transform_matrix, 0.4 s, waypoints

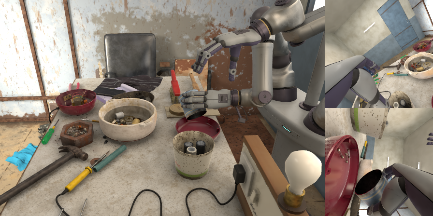R 518 -30 110, 57 -74 -36, 82 45 36, 77, tips 17 6 137, 27 98 138, 5 99 138, -16 97 134. L 538 182 329, 35 -2 -94, -94 6 -35, 106, tips 16 10 136, 28 -113 138, 6 -114 138, -17 -114 134. Camera 882 884 628, -22 -85 -48, -97 25 0
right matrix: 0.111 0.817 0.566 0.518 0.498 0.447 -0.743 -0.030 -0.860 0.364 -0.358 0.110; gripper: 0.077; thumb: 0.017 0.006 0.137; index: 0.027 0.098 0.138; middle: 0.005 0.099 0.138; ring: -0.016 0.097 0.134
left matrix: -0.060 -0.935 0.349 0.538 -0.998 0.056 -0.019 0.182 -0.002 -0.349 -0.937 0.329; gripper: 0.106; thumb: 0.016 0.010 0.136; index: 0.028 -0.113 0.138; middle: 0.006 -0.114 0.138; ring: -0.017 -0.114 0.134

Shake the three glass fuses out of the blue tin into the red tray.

right matrix: 0.165 0.795 0.584 0.515 0.178 0.558 -0.810 -0.008 -0.970 0.238 -0.050 0.124; gripper: 0.062; thumb: 0.019 0.059 0.125; index: 0.026 0.071 0.137; middle: 0.005 0.080 0.135; ring: -0.017 0.089 0.134
left gripper: 0.105; thumb: 0.016 0.010 0.137; index: 0.028 -0.112 0.138; middle: 0.005 -0.114 0.138; ring: -0.018 -0.114 0.134
